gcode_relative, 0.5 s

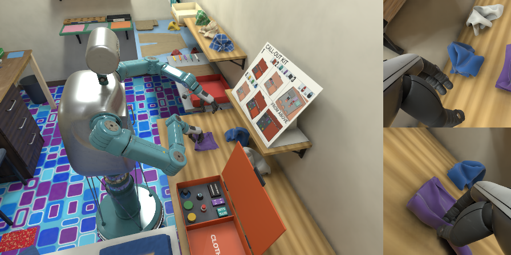R 486 11 25, 12 0 -99, 99 0 12, 0, tips 14 41 123, 16 56 125, 4 55 124. L 597 144 128, 17 0 -99, -80 58 -14, 40, tips 15 -20 124, 21 -75 125, 4 -75 125. Base. Camera 234 -949 1012, 17 73 -66, 97 -23 0

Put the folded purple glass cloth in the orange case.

T1 G91 G1 X17.4 Y-7.1 Z53.6 A-0.1 B1.5 C0.0 S0.0
T2 G91 G1 X0.0 Y0.0 Z0.0 A0.0 B0.0 C0.0 S40.1
